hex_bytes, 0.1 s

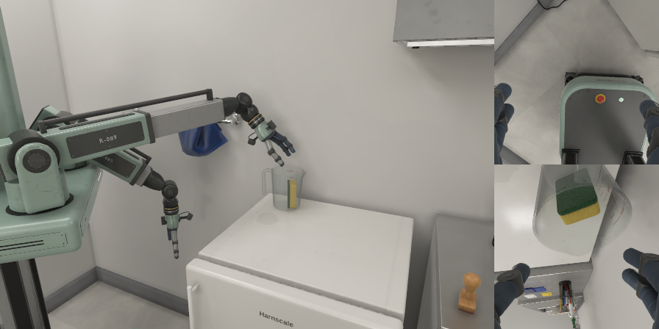R 132 329 1161, 63 76 -17, 38 -11 92, 96, tips 0 -58 146, 12 56 148, -12 56 147. L -306 714 1211, 0 100 0, 30 0 -95, 126, tips 0 75 145, 12 -74 147, -12 -74 147. Camera 1379, 0 29 96, 100 1 0

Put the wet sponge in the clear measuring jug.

7EE7597427C57E382B00F80080080080080C7ED8008197FA800800800800800800000800800800800800800800800800
